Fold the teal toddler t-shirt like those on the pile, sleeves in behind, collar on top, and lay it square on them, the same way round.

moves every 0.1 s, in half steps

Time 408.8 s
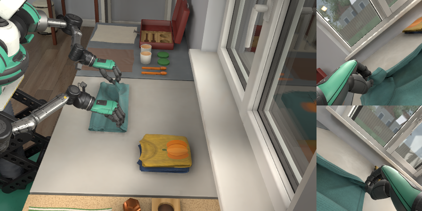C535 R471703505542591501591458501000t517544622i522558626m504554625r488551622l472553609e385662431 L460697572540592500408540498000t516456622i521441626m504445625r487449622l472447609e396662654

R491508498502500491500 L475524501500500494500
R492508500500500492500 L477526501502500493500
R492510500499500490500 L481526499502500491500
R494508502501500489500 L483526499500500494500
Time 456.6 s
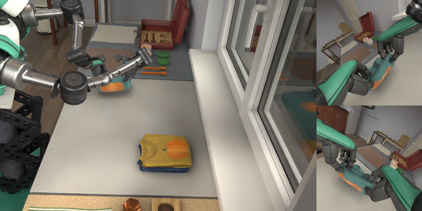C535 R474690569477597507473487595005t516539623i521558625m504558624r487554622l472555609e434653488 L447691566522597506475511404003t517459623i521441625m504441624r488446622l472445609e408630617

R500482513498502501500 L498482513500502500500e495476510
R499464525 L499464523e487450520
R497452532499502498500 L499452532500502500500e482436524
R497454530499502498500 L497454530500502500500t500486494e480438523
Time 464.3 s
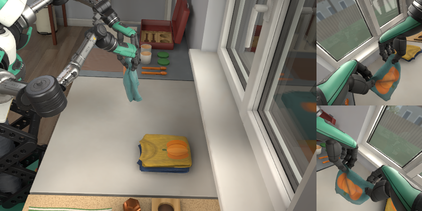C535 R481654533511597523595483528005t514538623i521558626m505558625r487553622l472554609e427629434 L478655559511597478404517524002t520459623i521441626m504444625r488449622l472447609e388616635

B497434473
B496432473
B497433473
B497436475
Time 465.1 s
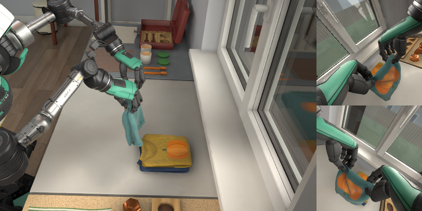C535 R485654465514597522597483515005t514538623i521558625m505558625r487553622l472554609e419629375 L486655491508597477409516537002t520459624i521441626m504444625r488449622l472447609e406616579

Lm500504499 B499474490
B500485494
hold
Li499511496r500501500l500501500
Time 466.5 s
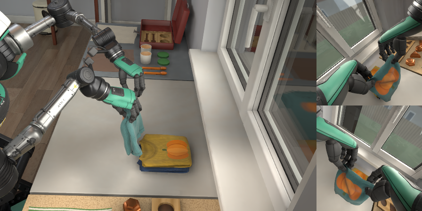C535 R485654455514597521598483513005t514538623i521558625m505558625r487553622l472554609e417629367 L486655482508597477409516539002t520459624i521442626m504444625r488450622l472448609e408616571

hold
R498500501 L496500501
R486510502502498499500 L484510503502498499500
R476522505 L473520506
R473528506502496499500 L469524507502496501500
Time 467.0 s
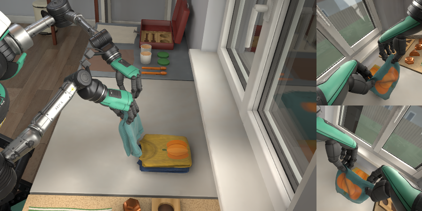C535 R482657456514596522598482514005t514538623i521558625m505558625r487553622l472554609e416630366 L483657483508597478409516538002t520459624i521442626m504444625r488450622l472448609e407616572

R477528507504496501500 L475524507502496501500
R485526505504496501500 L483524505504496501500
R490528503504496501500 L488526502504496501500
R500530500 L496528501
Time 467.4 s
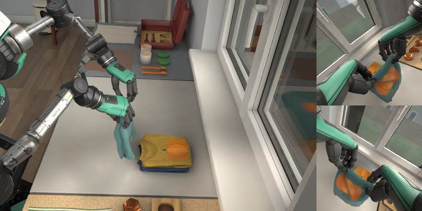C535 R479662457513596525597482516005t514538623i521558625m505558625r487553622l472554609e415633364 L479662484508598480408515536002t520459624i521442626m504444625r488450622l472448609e406617574

R506530500502498501500 L504528501502498499500
R511526503502498499500 L511524501502498499500
R515522502502496499500 L515518502504496499500
R521514502502498499500 L519512501e509494489
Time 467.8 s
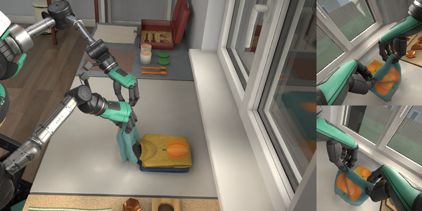C535 R482668458513596527597482518005t514538623i521558626m505558625r487553622l472554609e415636364 L482667484509598482407515534002t520459624i521442626m504444625r488450622l472448609e407619573

R527506500 L523504501
R534498502 L532500501
R540498501e510494514 L539500503
R544500501 L544500501
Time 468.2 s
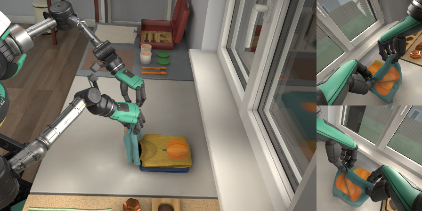C535 R489668458513595527597482517005t514538623i521558626m505558625r487553622l472554609e417636366 L488668484509598483407515534002t520459624i521442626m504444625r488450622l472448609e410618570

R546500501 L546498501500500500500
R544502501 L546500501
R544500499 L546500501
R540502501 L542502502
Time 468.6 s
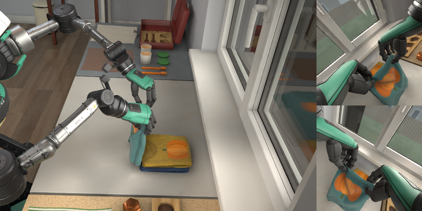C535 R498668458513595527597482518005t514538623i521558626m505558625r487553622l472554609e420636370 L498668484508598482407514534002t520459624i521442626m504444625r488450622l472448609e414619566

R538504501 L538506501
R536508502499502498500 L538510501499502498500
R536512502 L538512501
R534516502498502501500 L538514501498502499500e515508481
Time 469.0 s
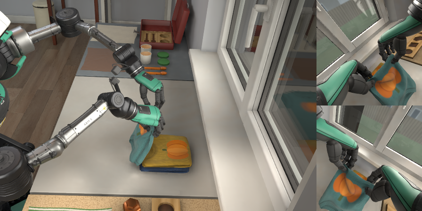C535 R506670458513595527597482517005t514538623i521558626m505558625r487553622l472554609e422638374 L505670484509598482408515535002t520459624i521442626m504444625r488450622l472448609e418622562

R534514500498502501500e513498521 L536514502
R521508500 L523510501
L508504500500500500500
hold
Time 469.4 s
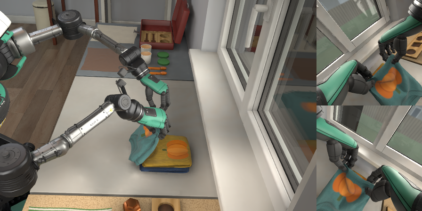C535 R509672458513596526597482516005t514538623i521558626m505558625r487553622l472554609e424637376 L510672484508598481408515536002t520459624i521442626m504444625r488450622l472448609e420623559

hold
hold
R500500500
R502502499 L501500502
R511506501 L511506501
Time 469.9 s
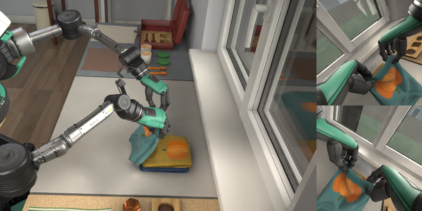C535 R509672458513596526597482516005t514538623i521558626m505558625r487553622l472554609e424638376 L509672484508598481408515536002t520459624i521442626m504444625r488450622l472448609e420623559

R521514500500502500500 L523516501
R527520500 L531522499500502500500
R531524499 L532524501
R530522502 L529522500
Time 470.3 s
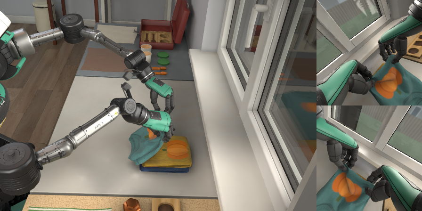C535 R514676458513596526597483516005t514538623i521558626m505558625r487553622l472554609e426639379 L515676484508598481408514536002t520459624i521442626m504444625r488450622l472448609e422626555

R527522500499502498500 L528522502
R525522501 L527524500498502499500
R527524500 L529526500
R527526500498502501500 L529528500
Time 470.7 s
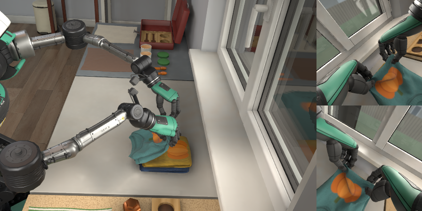C535 R520680458514596525597482515005t514538623i521558626m505558625r487553622l472554609e428642383 L520681484508598480408515537002t520459624i521442626m504444625r488450622l472448609e425631551

R527528500 L530528502
R525528501 L528528502
R525528501499502498500 L525530501
R525528501 L527530500498502499500
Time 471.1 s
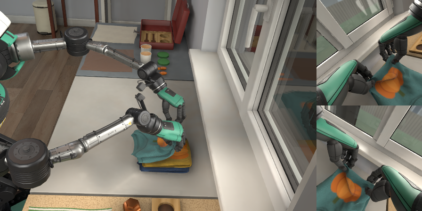C535 R525686458513596524597483514005t514538623i521558626m505558625r487553622l472554609e429644388 L526687484508598480408515537002t520459624i521442626m504444625r488450622l472448609e427636546

R525530501498502499500 L527530500
R526530503 L528534502
R523530501 L526530503
R515520500500502500500 L515520502500500500500
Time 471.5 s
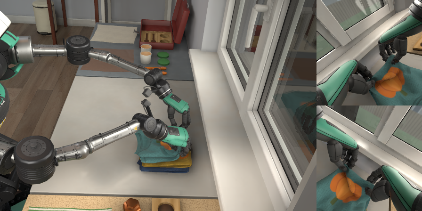C535 R530692458514596523598483514005t514538623i521558626m505558625r487553622l472554609e431647394 L531692484508597479409516538002t520459624i521442626m504444625r488450622l472448609e429642539

hold
hold
hold
L500500500
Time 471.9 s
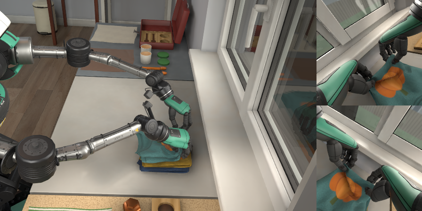C535 R531694458514596523598483513005t514538623i521558626m505558625r487553622l472554609e431647395 L532694484508597479409516538002t520459624i521442626m504444625r488450622l472448609e430643537

hold
hold
hold
R510506499499500498500e503496510 L510506499499500498500
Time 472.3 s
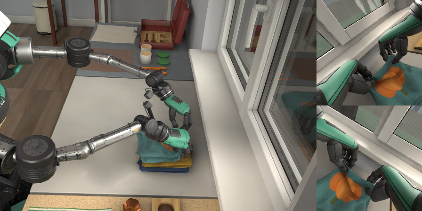C535 R531694458514596523598483513005t514538623i521558626m505558625r487553622l472554609e431647395 L532694484508597479409516538002t520459624i521442626m504444625r488450622l472448609e430643537

R520514498497500497500 L520514498
R524518497 L524522497498500499500
R520516496498500499500 L520518498497500497500
R514512498499500496500 L514516498
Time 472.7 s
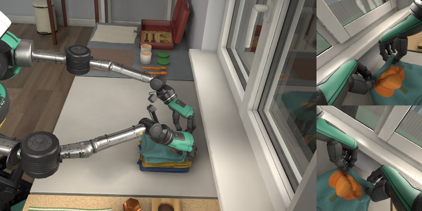C535 R536697457515596522597482513005t514539623i521558626m505558625r487553622l472554609e432648400 L537698484509597477409518538002t520459624i521442626m504444625r488450622l472448609e431647529

R510510499498500494500 L510510499500500494500
R508510500500500494500 L508510498500500494500
R506510500500500494500t502511497 L509508502500500494500
R506508498500500494500t502507498i500495498m500497499r500501499l500502500 L508506500500500494500t496493497i500507497m500501498r499497500l500497500
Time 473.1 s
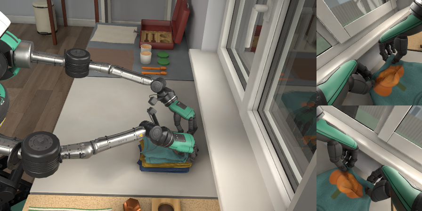C535 R537698457519596521597478514005t514539623i521558626m505559625r487553622l472554609e432649401 L538700483513596477410521538002t520459624i521442626m504444625r488450622l472448609e431649526

R506506498500500492500t501500500i500499499m499500499r500505499l500506500 L506504500499500490500t496500499i500503498m500499499r499494500l500494500
R508504500498500488500t501490501i500507499m499507499r500514500l500511500 L506502500500500487500t495510501i500495499m500492500r500487500l500490500
R507502502500500485500t500494501i500502499m500502499r500507500l500506500 L507500502500500485500t495506501i500499500m500497501r500493500l500494500
R506502500500500487500t499489501i500507500m500507500r500509500l500508500 L506500500499500490500t496512501i500494500m500493501r500491500l501493500
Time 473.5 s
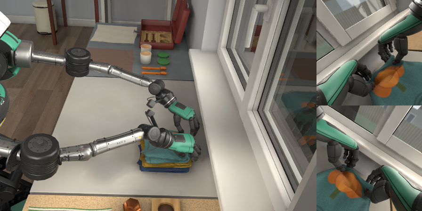C535 R539698457527594521594470514014t516534624i521563625m504563625r487563622l472563609e431650400 L540700483521595476412529538012t516465624i521439626m504439626r487439622l472439609e430650529

R504502499t499489501l501507500 L504500501500500494500t497513500i500493500m500494500r500493500l500492500
R502502499t499488501 Lt497514500i500494500l500492500
Rt499490501 L500500500499500498500t497512500i500497500
Rt499491501
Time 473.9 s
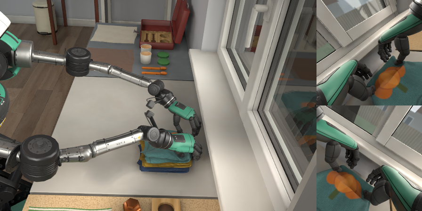C535 R539698457528594521594468514025t515528623i521568625m504568625r487567621l473570609e431650399 L541699483523594476413531538027t514475623i521432625m504433625r487433622l472431609e430650531

Rt499491501 Lt498507501
hold
Rt499491502
hold
R498500501499500498500t500499501i500498500m500499500r500496500l500495500 L501498502t501500501i500502500m500501500r500504500l500504500
R498494501t500497501i500501500m501500500r500501500l500501500 L499492502i500499500m500499500r500499500l500499500
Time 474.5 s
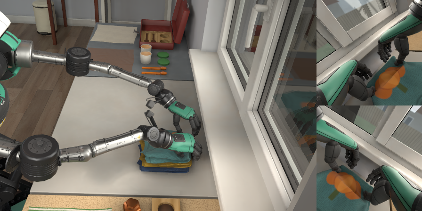C535 R539698457529593521594468514026t515527624i521567625m504568625r487567621l473569609e431650399 L540699483523594476413531538028t514475624i521433625m504433625r487433622l472431609e430650531

R498484499499500498500t500496501m500501500 L498482501499500498500t501500501r500498500e500482515
R496472499499500498500 L496472499
R490462501t500494500i500502500m500502500r500503500l500503500 L491462498t500501500i500498500m500498500r500497500l500497500
R480454502t500498500 L480454497m500498500
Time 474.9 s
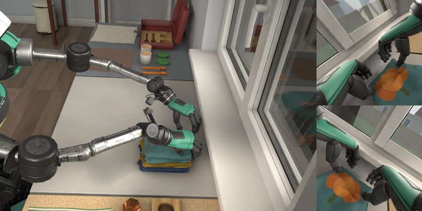C535 R538693457530593521593467514031t515523625i521569625m504569625r487569621l473571609e431649396 L540695483524594476413532538029t515475625i521431625m504432625r487431622l472429609e430646535

R471448500i500503500m500503500r500503500l500503500 L470446498t500502500i500497500m500497500r500497500l500497500
R460444497501500502500i500502500e491468457 L458444498501500502500i500498500
R454446493499502504500t500498500i500504500m500504500r500504500l500504500 L450444500501498504500t500504500i500496500m500496500r500496500l500496500
R450448486496504507500 L445446506504494507500
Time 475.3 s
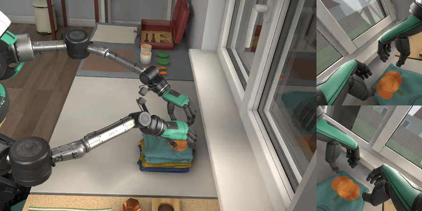C535 R531683457529593520594468513035t515522625i521572625m504572625r487572622l473574609e429643388 L533684483523594477412531537034t515478625i521428625m504428625r487428622l472426609e427636546

R448452480495504510500t500496500i500504500m500504500r500504500l500504500 L441450513505490509500t500505500i500496500m500496500r500496500l500496500
R445454477493504512500t500496500i500503500m500503500r500503500l500503500 L437452519507488510500i500497500m500497500r500497500l500497500e470438547
R440458474493504512500t500496500i500503500m500504500r500504500l500503500 L432454524507488510500t500504500i500496500m500496500r500496500l500496500e468442545
R438460475493504512500t500496500i500504500m500504500r500504500l500504500 L431456529507488510500t500504500i500496500m500496500r500496500l500496500e465450544
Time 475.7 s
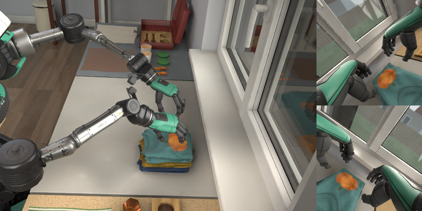C535 R522675453524596516596474512043t515518625i521576625m504576625r487576622l473578609e426638380 L522676487520596482409525532043t515482625i521424625m504424625r487424622l472422609e422624555

R439462472493504511500t500496500 L434460530507486508500t500504500i500496500m500496500r500496500l500496500e465460542
R444466475491504513500t500495500i500505500m500504500r500504500l500504500 L440464528507486510500t501505500i500496500m500496500r500496500l500496500e469466534
R449472476491504511500l500503500 L447470524507488510500i500497500m500496500r500497500l500497500e470472526
R456474478492502509500t500496500i500504500m500504500r500504500l500504500 L452474523507492508500t500504500i500496500m500496500r500496500l500496500e475478522
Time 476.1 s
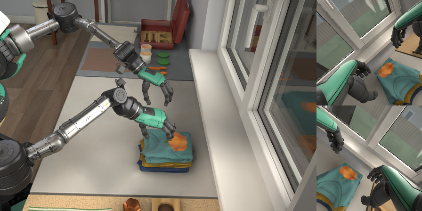C535 R509667447518598510598481510054t515512625i521581625m504581625r487581622l472584610e422633374 L508667494516598488405518523054t515488625i521419625m504419625r487418622l472416609e415616563

R458482477494502508500t500496500i500503500m500504500r500504500l500504500 L456480521506494507500t500504500i500496500m500496500r500496500l500496500e477486521
R462474476496502507500t500496500i500504500m500504500r500504500l500504500 L460474520504494507500t500504500i500496500m500497500r500496500l501498500e473482523
R460480477494500508500t500496500i500504500m500504500r500504500l500503499 L460478518504494507500t500504500i500496500m500496500r500496500l500497500
R462480478493500506500m500503500r500504500l500502499 L460480518506494507500t500503500l500498500
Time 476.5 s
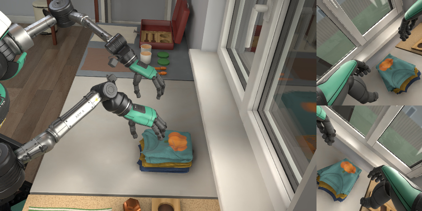C535 R500663443513599507599486509063t515508625i521586626m504586625r487586622l472589609e419631369 L500663498512599493403514519063t515492625i521414625m504414625r487414622l472412609e410613568

R466484477493502506500t500496500i500504500m500504500r501504500l500503499 L463484517506494507500t500504500i500496500m500496500r500496500l500496499
R470486478493502506500 L469484515506494507500
R472488477493502506500t501496500i500504500m500504500r500504500l500506498 L472488517506492507500t500504500i500496500m500496500r500496500l500497499
R475490478493502506500m500503500 L474490516506492505500
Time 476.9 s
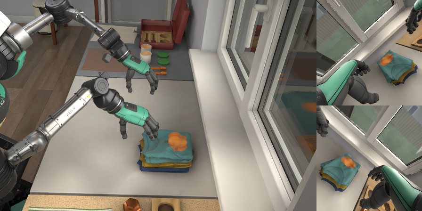C535 R494661438509600502599491508071t515504625i521590626m504590625r488590622l472592608e416629366 L493661502509600497402509515071t515496625i521410625m504410625r487409622l472408608e407612570

R480492483e488490487 L479494513504494505500l500498499
R489498491e494492495
R497500497499500502500
hold
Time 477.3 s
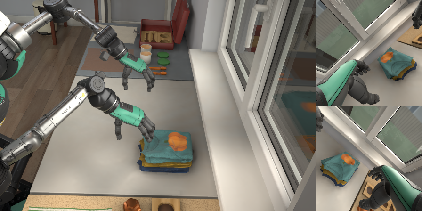C535 R491660436507600500599493508074t515502625i521591626m504592625r487592622l473593608e415628364 L490660503507600499401507513074t515498625i521408625m504408625r487408622l473409608e405611571

hold
R515526502504502501500i500498500m500497500r500497500l500498501 L518526503496496501500t500498500i500502500m500503500r500502500l500501500
R532552503507504502500t500503500i500496500m500495500r500495500l500496501 L537552506492494502500i500501500m500501500r500506500l500503501e521516487
R542572502510504505500i500496500m500495500r500495500l500496501 L548570507491490505500t500493500i500504500m500502500
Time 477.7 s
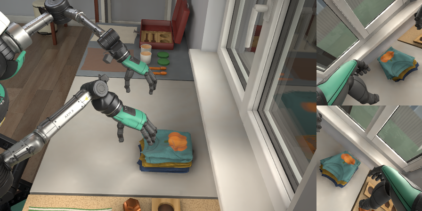C535 R493664436506600503600494506071t515503625i521589626m504589625r487590622l473591608e416630365 L493665504506600497401506510072t515497625i521410625m504410625r487410622l474412610e407613570

R542568502510504505500t500505500i500496500m500495500r500495500l500495501 L547566505490490503500t500497500i500504500m500504500r500503500l499502500
R538564501511504503500t500509500i500496500m500495500r500495500l500494500e509524510 L539562505489490503500t500496500i500505500m500505500r500505500l499501499
R532558503511504503500t499509500i500493500m500495500r500495500l500494500 L535560504489490503500t500495500i500507500m500507500l499503499
R526556505509506503500t499509500i500495500m500495500r500495500l500496500 L530558503490490503500t500491500i500510500m500506500r500505500l499504498
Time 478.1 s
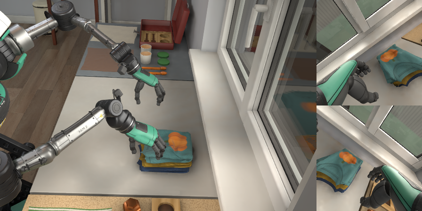C535 R502677437503599510600497504057t515511625i521584626m504583625r487583622l473583609e418635368 L502677504503599490400503503061t515491625i521415625m504415625r487416622l473417611e413618567

R524556503509506503500t500502500i500495500m500495500r500495500l500495500 L525558501490490503500t500497500i500502500m500501500r500504500l499501498
R520556504509504502500t500502500i500495500m500495500r500495500l500495500 L523558499492492502500i500501500m500502500r500502500l500496499
R518554505506504500500t500503500i500495500m500495500r500495500l500495500 L520558498494496502500t500497500i500505500m500505500r500505500l500501500e515522487
R514554506504504501500i500495500m500495500r500495500 L518558497496496499500i500505500m500505500r500505500l500506500
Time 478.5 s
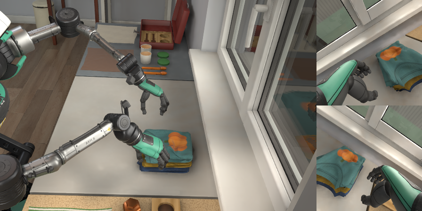C535 R506689438501599515600499500046t515515625i521577626m504577625r487577622l473578609e420641370 L507689504501599485400501498052t515487625i521421626m504419625r487420622l472417609e417624564

R514552504504504501500t500504500i500495500m500495500r500495500l500497500 L515556500496496499500t500496500i500505500m500505500r500505500l500505500
R512550505506504500500t500501500i500499500m500499500 L514554498494496500500t500496500i500504500m500505500r500505500l500505500
R512544505506504500500t500506499i500497500m500499500r500497500l500497500e505514509 L513550496494496502500t500495500i500505500m500505500r500505500l500505500
R509536503504504501500t500503500i500497500m500498500r500498500 L510540493494496502500i500504500m500505500l500504500
